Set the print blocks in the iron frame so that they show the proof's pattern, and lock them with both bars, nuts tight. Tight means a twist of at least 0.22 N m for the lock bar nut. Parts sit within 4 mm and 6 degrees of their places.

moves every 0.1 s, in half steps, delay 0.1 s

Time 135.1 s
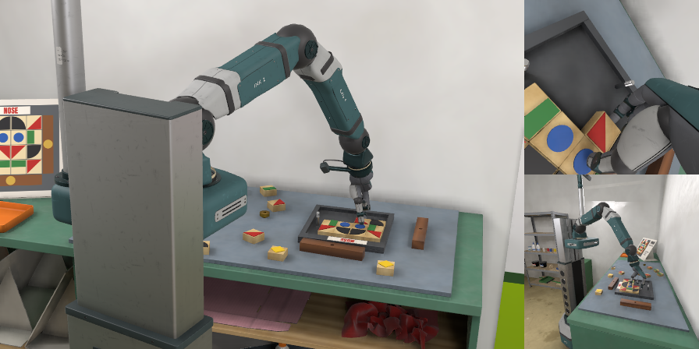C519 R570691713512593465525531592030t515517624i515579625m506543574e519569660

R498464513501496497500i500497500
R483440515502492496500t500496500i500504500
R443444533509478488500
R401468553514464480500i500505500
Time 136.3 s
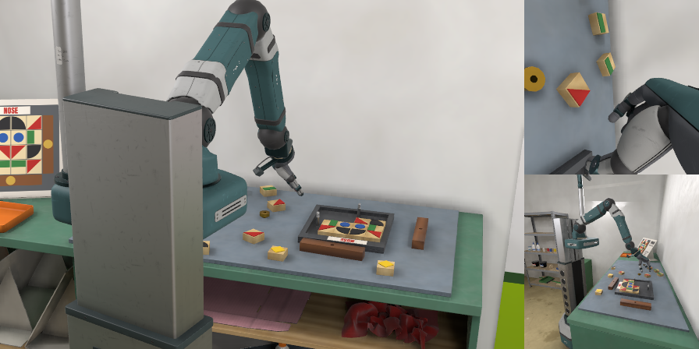C519 R523681744554583513471504596035t515512624i516581625m506543574e491557670

R452502525509486492500
R480502510503494498500
hold
hold
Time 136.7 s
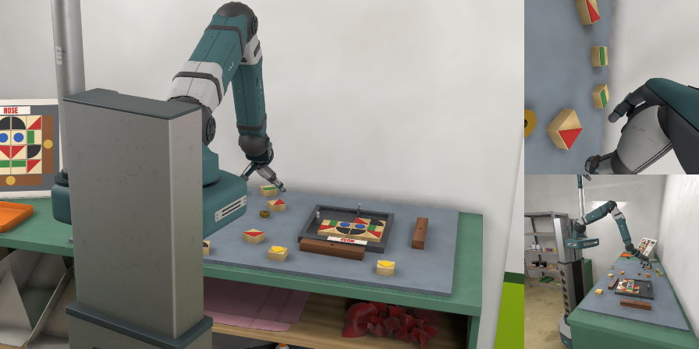C519 R512681750558578525460500591035t515512624i516581625m506543574e486559673

R498500501
hold
R500516500
R498546501
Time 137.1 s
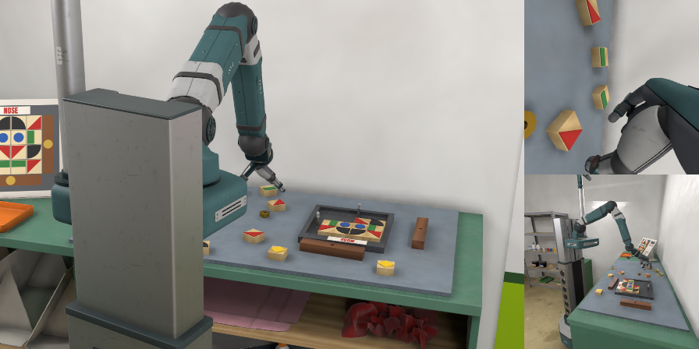C519 R512681750558578526459500591035t515512624i516581625m506543574e486559674

R498566501
R498568501
R499550498502500499500
R499524498
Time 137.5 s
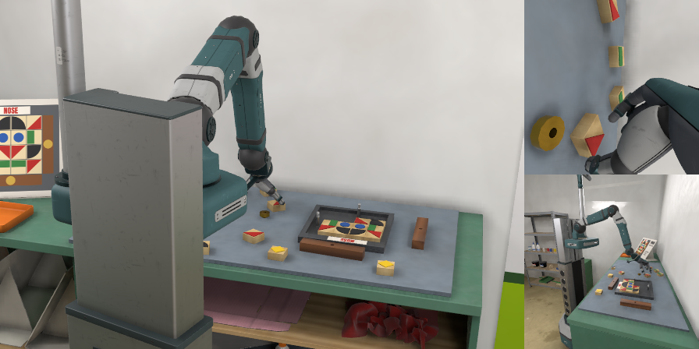C519 R512693750558578525459500591035t515512624i516581625m506543574e487569678

hold
hold
hold
R500500500t500513500i500488500
hold
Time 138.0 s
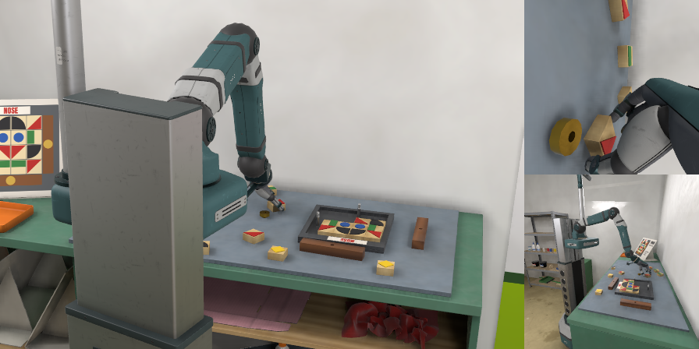C519 R512696750558577526459500591034t515513624i516581625m506543574e487571678

Rt500512500i500488500
Rt500502499i500498499
Rt500503499i500496499m501500497
hold
R501500502497504507500t500506499i500494499m500500497
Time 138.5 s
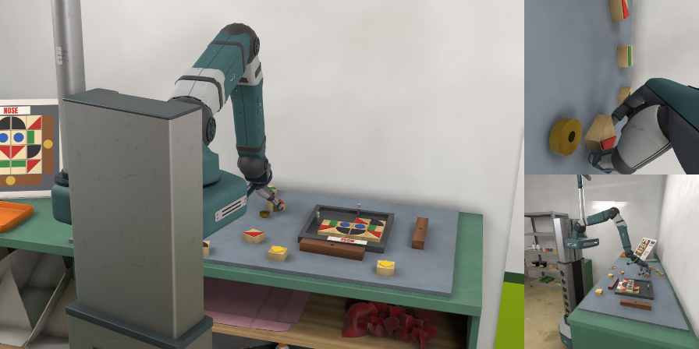C519 R512696750558577526459500591022t515521624i515573625m506543573e487571678

R501498502493512516500m500500497
R504498502491522527500
R506496506490532537500m500500497
R506496506491536538500
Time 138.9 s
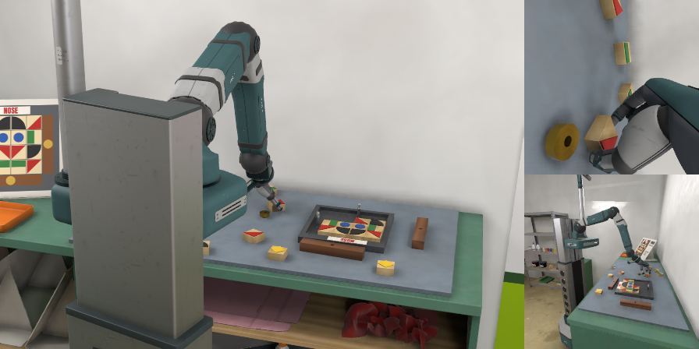C519 R512696750551584519467499594021t514521624i515572625m506543569e487570678

R505498504491536536500
R504500502494526525500
R503500501498514513500
hold
